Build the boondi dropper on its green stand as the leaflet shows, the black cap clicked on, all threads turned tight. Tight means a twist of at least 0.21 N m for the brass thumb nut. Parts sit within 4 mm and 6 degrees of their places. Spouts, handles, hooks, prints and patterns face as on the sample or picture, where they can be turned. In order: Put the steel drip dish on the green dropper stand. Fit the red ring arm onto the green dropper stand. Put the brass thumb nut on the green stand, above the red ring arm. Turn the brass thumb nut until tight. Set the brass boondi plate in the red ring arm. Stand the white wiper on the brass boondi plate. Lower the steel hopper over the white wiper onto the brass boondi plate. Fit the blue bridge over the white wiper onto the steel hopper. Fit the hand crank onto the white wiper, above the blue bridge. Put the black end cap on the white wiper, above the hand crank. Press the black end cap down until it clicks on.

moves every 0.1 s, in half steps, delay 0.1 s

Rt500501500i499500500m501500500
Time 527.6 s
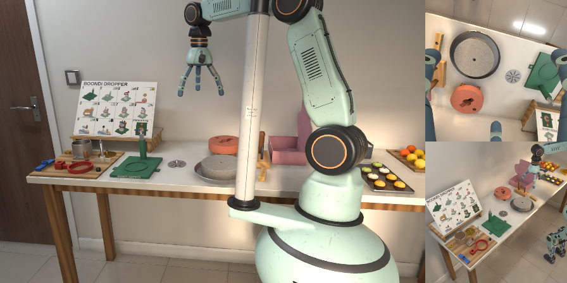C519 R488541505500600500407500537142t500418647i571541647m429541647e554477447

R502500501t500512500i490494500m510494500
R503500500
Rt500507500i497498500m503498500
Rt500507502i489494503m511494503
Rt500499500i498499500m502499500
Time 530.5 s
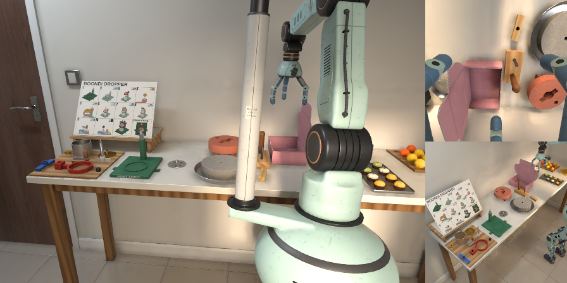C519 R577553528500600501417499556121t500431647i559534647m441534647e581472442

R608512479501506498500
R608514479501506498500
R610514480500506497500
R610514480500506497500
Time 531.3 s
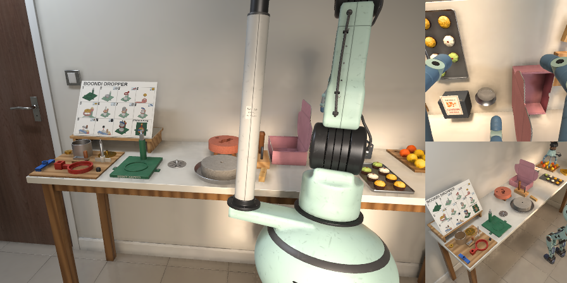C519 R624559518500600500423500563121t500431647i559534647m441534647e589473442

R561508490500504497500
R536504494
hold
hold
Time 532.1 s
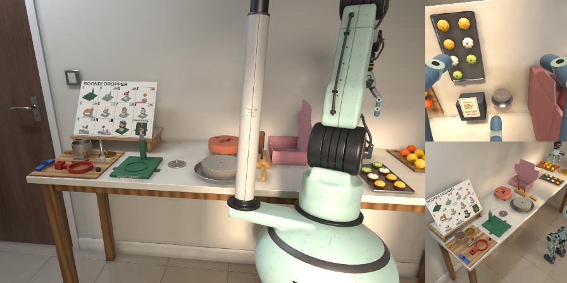C519 R639561515500600500425500566121t500431647i559534647m441534647e594474444

R502530536502506501500
R504546557503510500500
R506556571503514500500
R506564578503514500500
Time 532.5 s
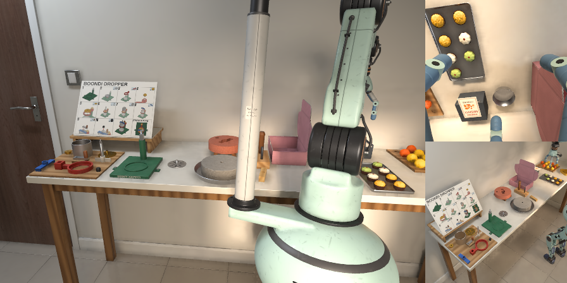C519 R639567523500600501428499569121t500431647i559534647m441534647e597477450

R506566581504514498500
R506564578504516498500
R506566578506516499500
R505566580506514499500
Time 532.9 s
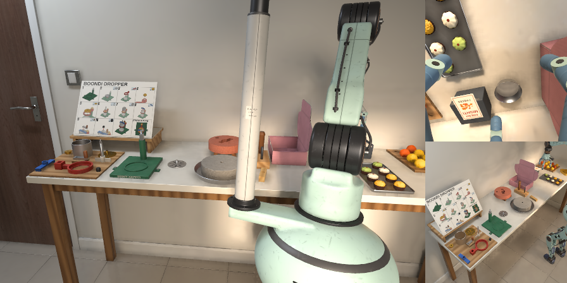C519 R641581540501600502436499577121t500431647i559534647m441534647e603488465

R506566581506514499500
R507566579503516500500
R506566578503516500500
R506566581506514499500
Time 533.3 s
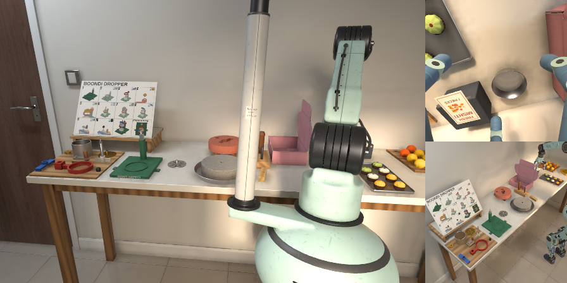C519 R642595557502600504445497584121t500431647i559534647m441534647e607502479

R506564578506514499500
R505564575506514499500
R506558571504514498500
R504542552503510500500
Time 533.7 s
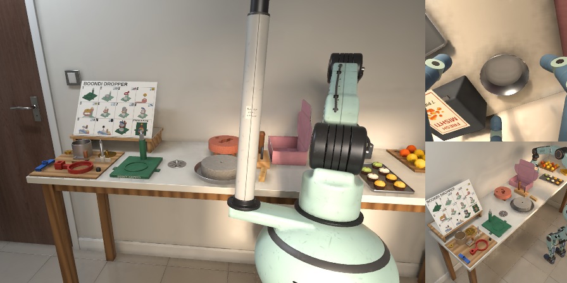C519 R644609573502600506455495589121t500431647i559534647m441534647e610522492

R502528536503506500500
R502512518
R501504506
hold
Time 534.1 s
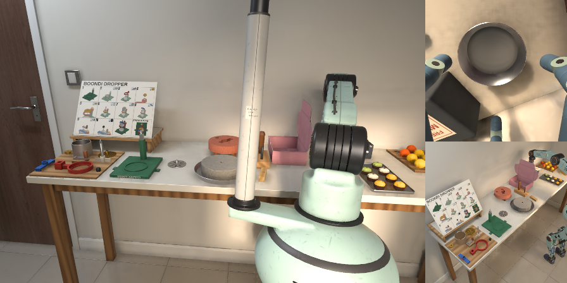C519 R644616582503600507459495591121t500431647i559534647m441534647e611538497

hold
R493502485499500502500
R488504469496498502500
R482502453493496503500
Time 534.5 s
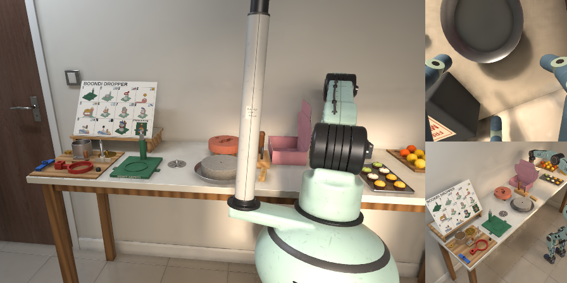C519 R644616581503600507459495591121t500431647i559534647m441534647e611535497

R480504446490496503500
R483502456490496503500
R488502469493498503500
R493502483
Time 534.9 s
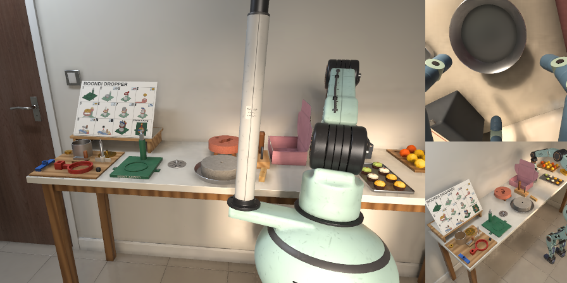C519 R640617570501600502457499590121t500431647i559534647m441534647e609524493

hold
hold
hold
R493502483500494500500
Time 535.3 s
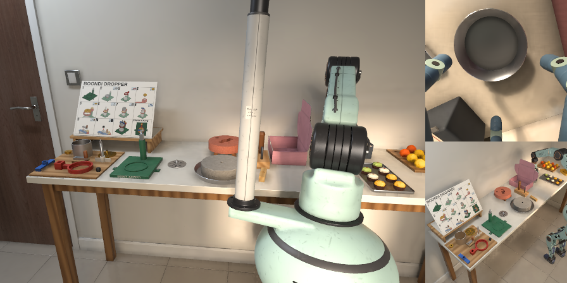C519 R639617568500600501457500590121t500431647i559534647m441534647e609522492

R484504464499490502500
R481502457499490502500
R487502463500492500500
R492502480
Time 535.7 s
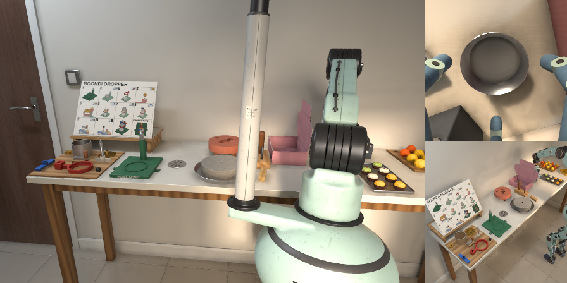C519 R636618561500600500451500587121t500431647i559534647m441534647e608516489

hold
hold
hold
R500520500497500500500
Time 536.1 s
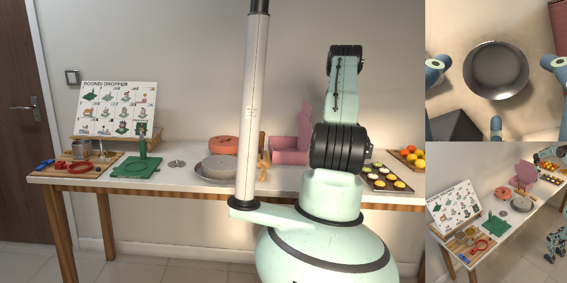C519 R635618560500600500450500587121t500431647i559534647m441534647e607513488

R500540500
R499544502
R500538500
R500522500500500500500
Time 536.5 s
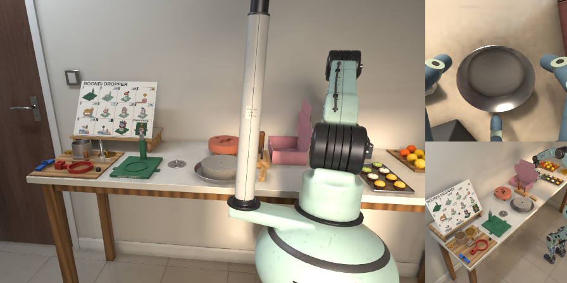C519 R635626560500600499450501587121t500431647i559534647m441534647e608517490

R500508500
hold
R500500500t500508500i495497500m505497500
Rt500514500i490494500m510494500
Ri490494500m510494500
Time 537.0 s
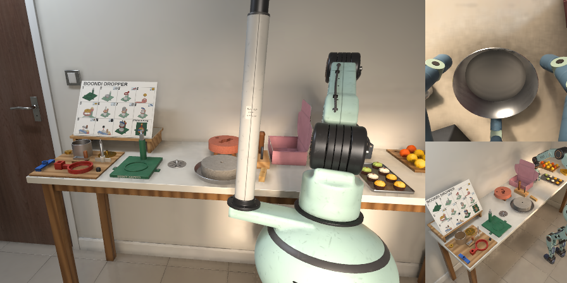C519 R635628560500600499450501587119t500433647i558534647m442534647e608519491

Ri490494500m510494500
Rt500503500i491495500m509495500
Rt500503500i500500499m500500499
Rt500496500i496498500m504498500
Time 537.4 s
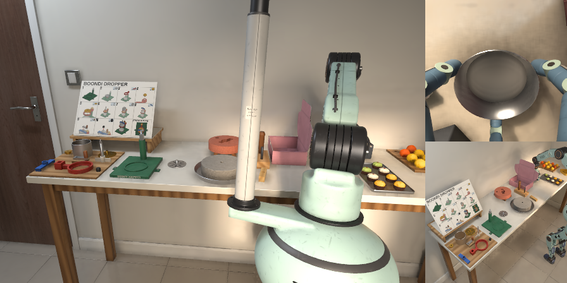C519 R635628560500600499450501587095t500444647i548528647m452527647e608519491

Rt500501501i490494500m510494500
Rt500506500i484491499m516491499
hold
Ri486494499
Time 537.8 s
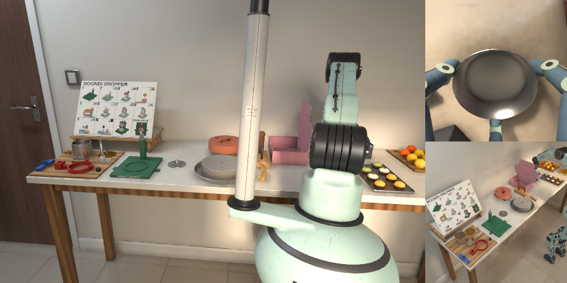C519 R635628560500600499450501587094t500442647i547526647m453526647e608519491

hold
hold
R502478497
R505456493
R507434480
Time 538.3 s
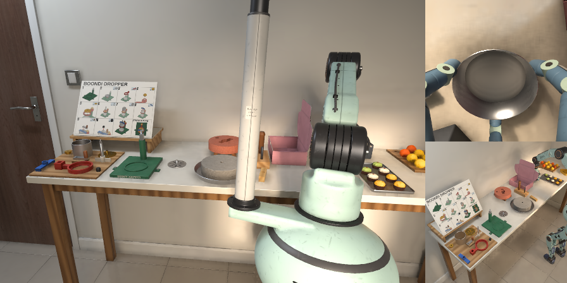C519 R635626559500600499450501587093t500443647i547526647m453526647e608518490

R507424463
R503428441500502500500
R500442421
R500452411
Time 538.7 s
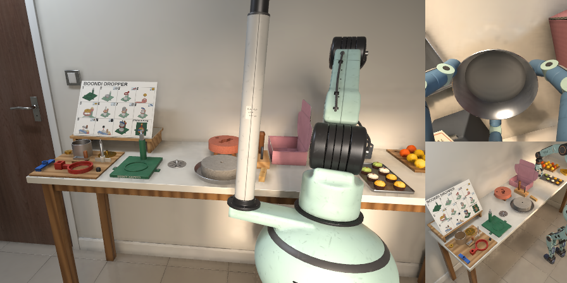C519 R636611552500600499451500587093t500443647i547526647m453526647e607505482

R498458407497502500500
R494464405
R488468403
R482474401
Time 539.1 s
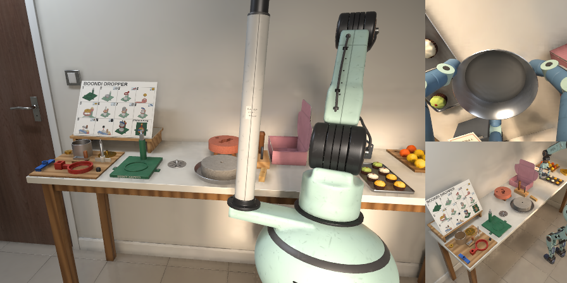C519 R635602532500600499452500588093t500443647i547526647m453526647e603490468

R478478403500502500500
R476484409
R476488414
R479492436497500500500
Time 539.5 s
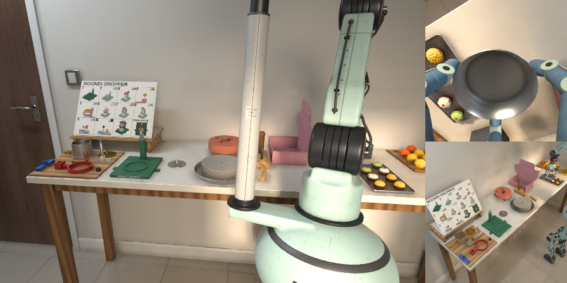C519 R631597511500600500453500588093t500443647i547526647m453526647e597479452

R486494458
R494498478
hold
hold
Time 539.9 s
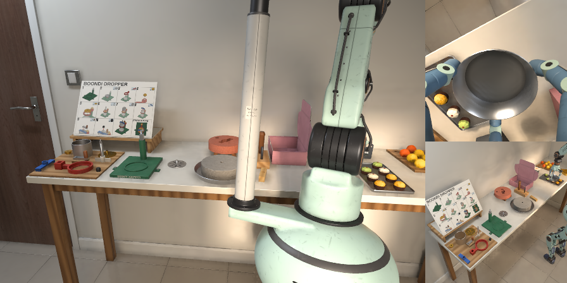C519 R627596501500600500453500588093t500443647i547526647m453526647e594475445

hold
hold
B500502500
B499504500
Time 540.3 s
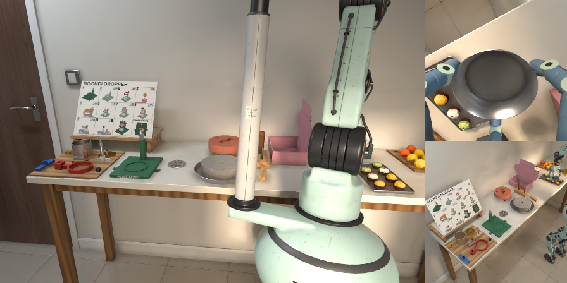C519 R627596501500600499453501588093t500443647i547526647m453526647e594475446

B498506500
B498507501
B497509501
B497511501
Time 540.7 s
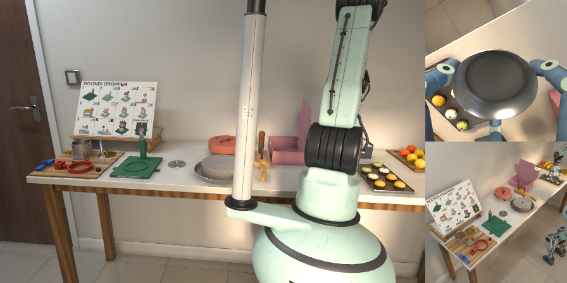C519 R625596501500600499453501588093t500443647i547526647m453526647e592475446

B496513501
B496515501
B495517501
B495518501
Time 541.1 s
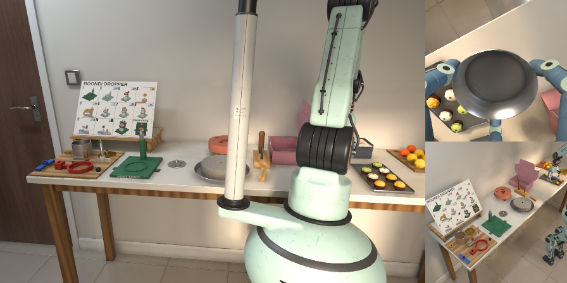C519 R619596502500600499452501588093t500443647i547526647m453526647e586475446

B495520502
B494522502
B493523502
B493525502
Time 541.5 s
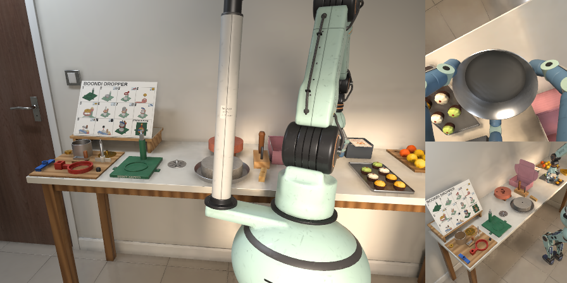C519 R610596503500600499452501588093t500443647i547526647m453526647e577475448

B493526502
B492528502
B492530502
B492531502
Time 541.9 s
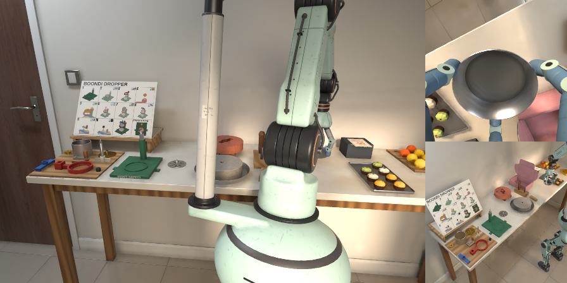C519 R598596504500600499451501587093t500443647i547526647m453526647e565475449

B491531502
B490533502
B490535503
B490535503
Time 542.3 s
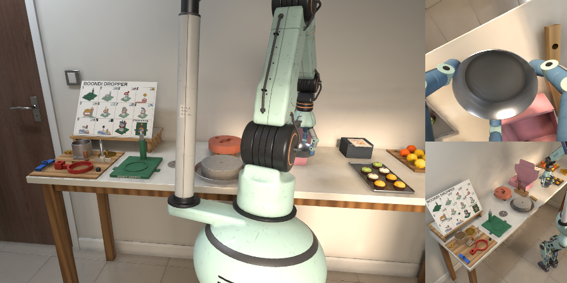C519 R583596506500600499451501587093t500443647i547526647m453526647e551475450

B490536503
B490537503
B490537503
B489538503
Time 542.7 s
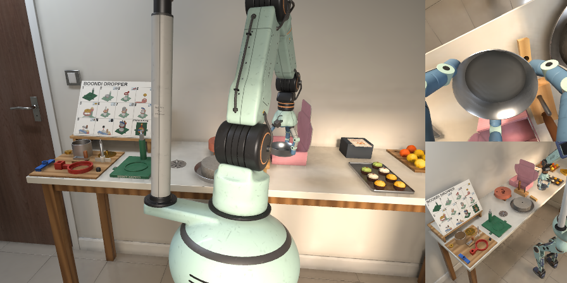C519 R566596508500600499450501587093t500443647i547526647m453526647e534475452

B489539503
B489540503
B489541503
B489540503
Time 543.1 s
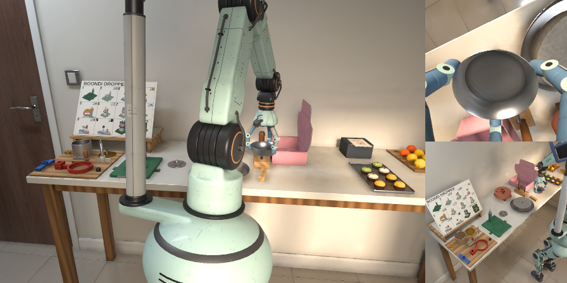C519 R548596510500600499449501586093t500443647i547526647m453526647e516475453

B489540503
B488541503
B488542503
B489541503
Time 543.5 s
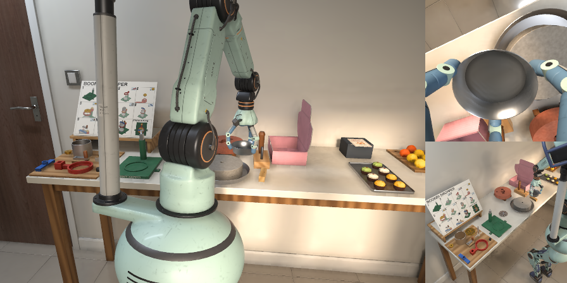C519 R529596511500600499448501586093t500443647i547526647m453526647e498475455

B489541503
B488540503
B488540503
B489540503
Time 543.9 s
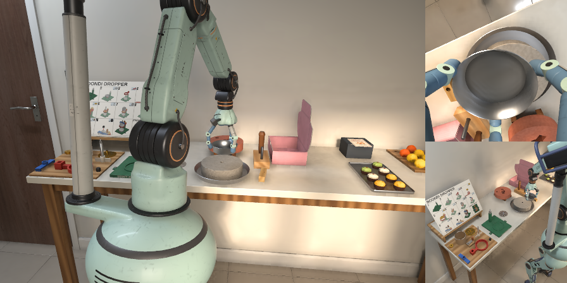C519 R509596513500600499448501585093t500443647i547526647m453526647e479475456

B489540503
B489540503
B489538503
B489538503
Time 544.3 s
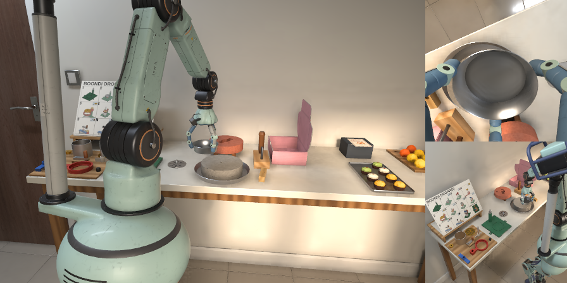C519 R491596514500600499447501585093t500443647i547526647m453526647e461475457

B490537503
B490536502
B490536502
B491534503
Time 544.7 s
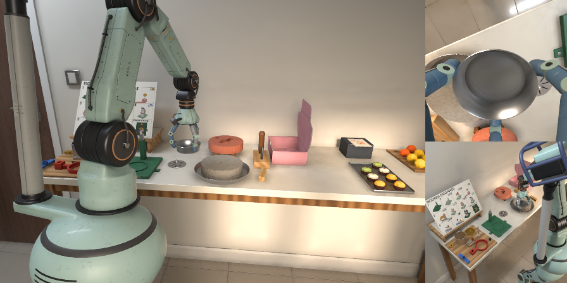C519 R473596515500600499446501584093t500443647i547526647m453526647e444475458

B491533503
B491532502
B491531502
B492530502
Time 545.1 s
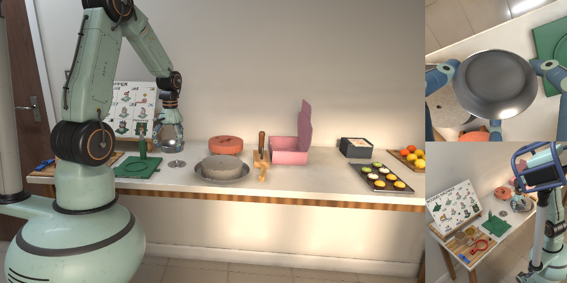C519 R457596516500600499446501584093t500443647i547526647m453526647e429475458

B492529502
B492527502
B493526502
B493524502
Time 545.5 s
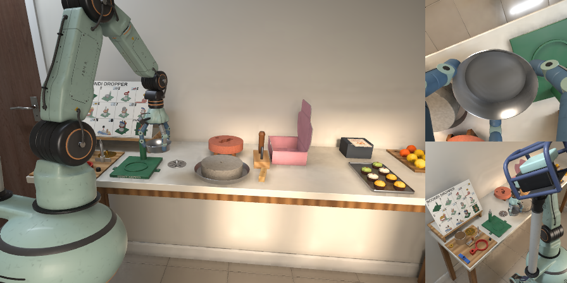C519 R444596517500600499445501584093t500443647i547526647m453526647e415475459

B494522502
B494520502
B495519501
B495517501
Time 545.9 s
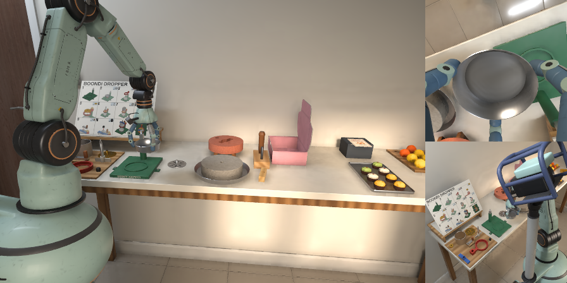C519 R433596517500600499445501583093t500443647i547526647m453526647e405475459

B496516501
B496514501
B497512501
B497510501
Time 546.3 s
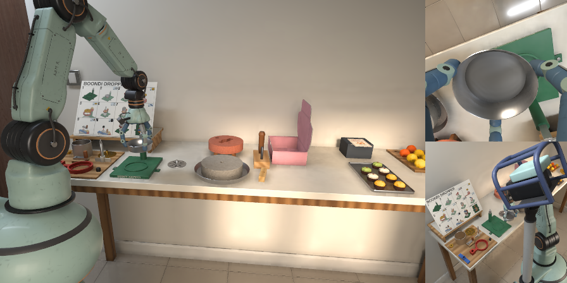C519 R426596517500600499444501583093t500443647i547526647m453526647e398475459

B498508501
B498506501
B499504500
B499503500
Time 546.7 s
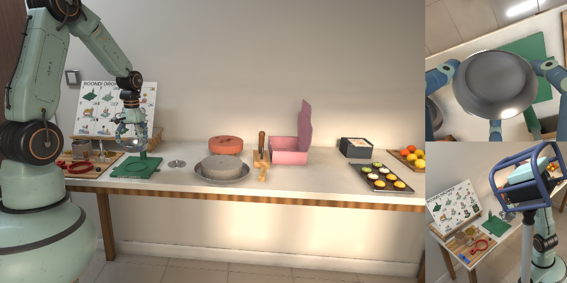C519 R421596518500600499444501583093t500443647i547526647m453526647e394475459

hold
hold
hold
R496516512
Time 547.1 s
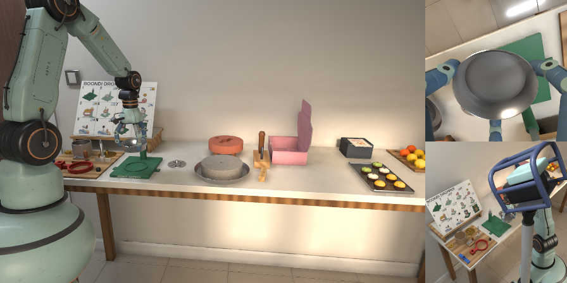C519 R421596517500600499444501583093t500443647i547526647m453526647e393475459

R491534526
R487554542
R483566554
R482570556
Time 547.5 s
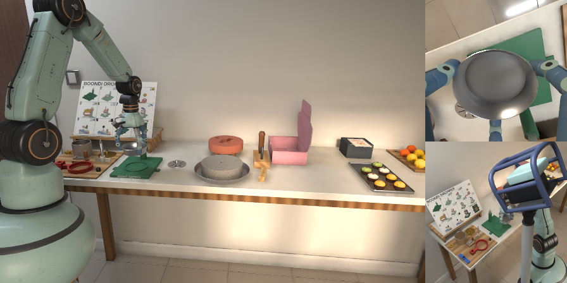C519 R419603523500600499444501583093t500443647i547526647m453526647e395478466

R483566552503500500500
R486550540
R492534529
R496516512
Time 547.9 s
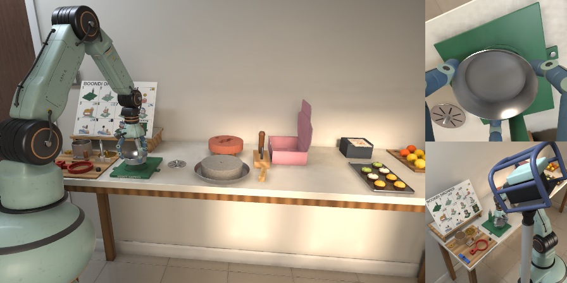C519 R416616534500600499444501583093t500443647i547526647m453526647e397487480

R499506504
hold
hold
hold
R498504499t500507501i487493499m514492499
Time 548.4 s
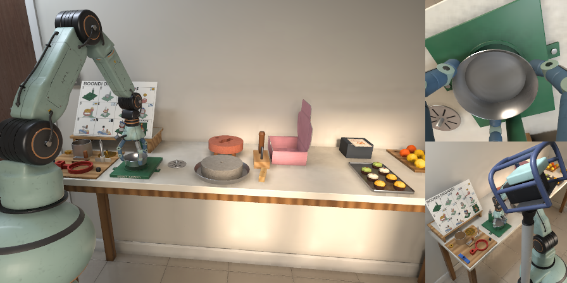C519 R415619535500600500444500583093t500443647i547526647m453526647e398489482

R498508499
R500512500
R500512500
R499510502
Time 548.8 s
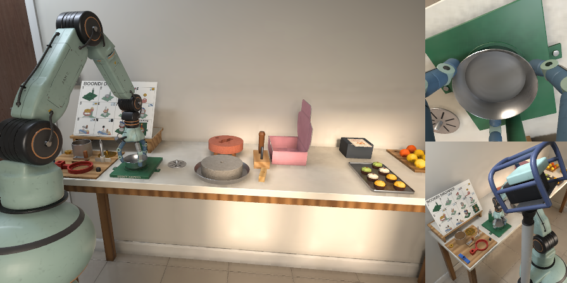C519 R415621535500600500444500583094t500442647i547525647m453525647e398490483

R499510502
R500510500
R500512500
R500510500
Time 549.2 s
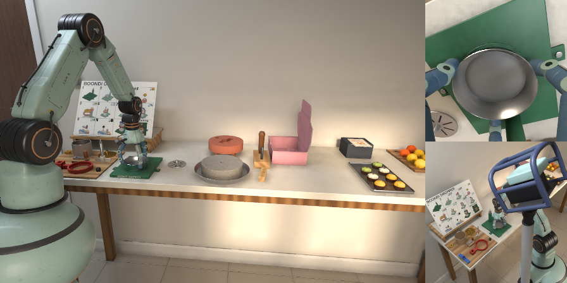C519 R415623535500600500444500583094t500442647i547525647m453525647e398491485

R500506500
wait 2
Rt500506500i490495499m510494499
Rt500502500i497498500m503498500
Rt500499500i501501500m499501500
Rt500497500i503502500m497502500
Rt500495500i504502500m496502500
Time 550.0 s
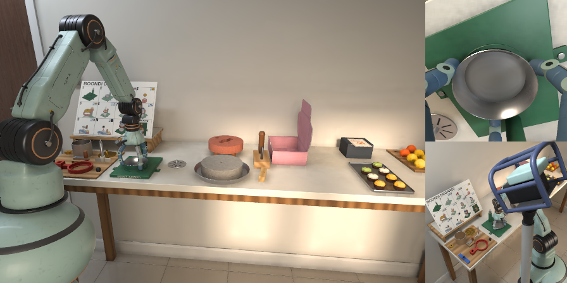C519 R415624535500600500444500583096t500442647i548526647m452526647e399492485

Rt500490500i510507500m490507500
Rt500494500i508506500m492506500
Rm495504500
hold
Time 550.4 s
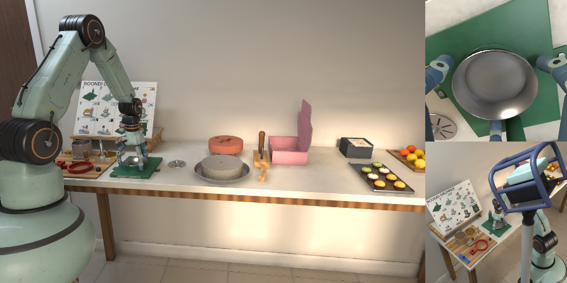C519 R415624535500600500444500583116t500433647i556532647m443532647e399492485

Rt500500499
R500496500t500498499i502501500m498501500
R500478500
R498454499m499501500
R497426498497498500500
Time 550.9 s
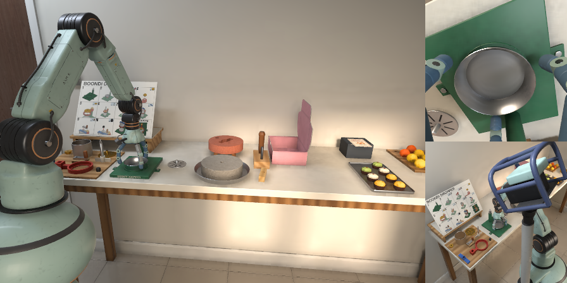C519 R415621535500600500444500583119t500432646i558533647m441533647e398491484

R491408499497494500500
R478402499500486500500
R465412497500478500500
R454440496500470500500
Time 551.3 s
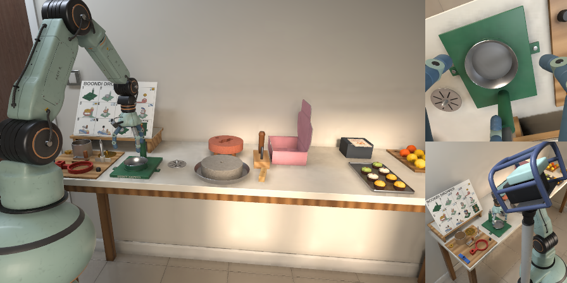C519 R412601535500600500438501578120t500432646i559533647m442533647e394482474

R448470497499464502500
R445490498499462502500
R446502496500462500500
R446506496500464500500
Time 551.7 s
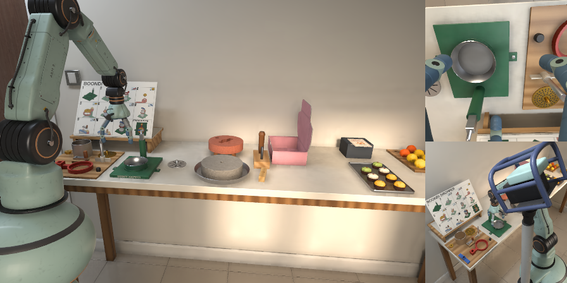C519 R400596534500600499420501560120t500432646i559533647m442534647e389478468

R445506498499464502500
R445506498499464502500
R446506496502464501500
R446504496502464501500
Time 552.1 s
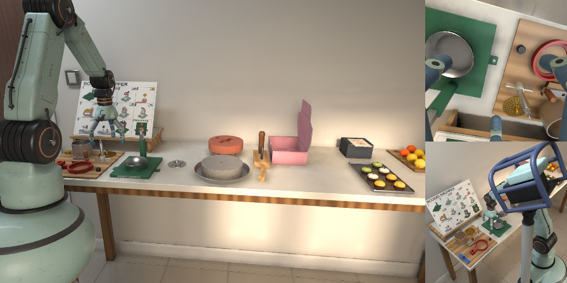C519 R388597534501600499406501535120t500432646i559533647m442534647e385478468

R446504496499464502500
R445506498499464502500
R444506496502464501500
R446506496502464501500
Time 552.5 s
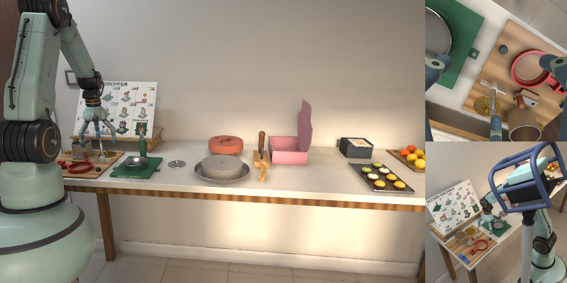C519 R377598533500600499400500508120t500432646i559533647m442534647e382478468

R446504496499464502500
R445506498499464502500
R445508498500464500500
R446516496500462500500
